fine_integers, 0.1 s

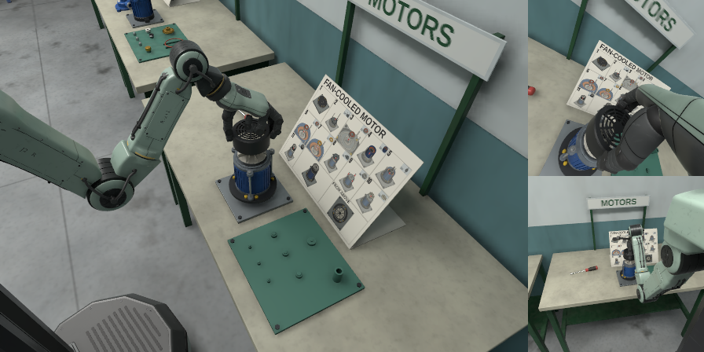R 614 -133 227, 1 1 -100, 85 -52 1, 92, tips 20 3 149, 31 114 150, 8 114 150, -13 52 67. Base. Camera 149 -704 835, 46 51 -72, 74 -67 0
61445,-13298,22692,-27415,-15319,-213,9165,2002,323,14883,3055,11426,15019,784,11371,14959,-1340,5218,6707,0,0,0

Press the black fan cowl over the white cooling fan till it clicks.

61417,-13294,20569,-27441,-15252,-188,7667,2264,4643,14388,2987,9364,15129,731,9128,14756,-1339,5226,6709,-20,1,1
